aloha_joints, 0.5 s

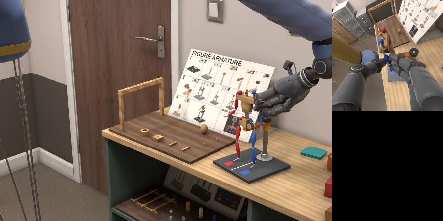R joints 82 56 -113 61 -66 59 111, 749 -529 238, -14 74 -65, 93 -12 -34, 7, tips 0 -14 177, 15 11 179, -15 20 178. Torso joints 921. Base. Camera -439 -1601 825, 56 75 -35, 80 -61 -1
[1.430, 0.981, -1.971, 1.059, -1.145, 1.023, 1.942, 0.04, 0.000, -0.014, 0.177, 0.015, 0.011, 0.179, -0.015, 0.020, 0.178, 0.921, 0.000, 0.000, 0.000]

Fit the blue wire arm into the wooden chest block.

[1.425, 0.982, -1.968, 1.061, -1.142, 1.021, 1.943, 0.00, 0.000, -0.009, 0.175, 0.015, 0.002, 0.175, -0.015, 0.019, 0.178, 0.921, 0.000, 0.000, 0.000]
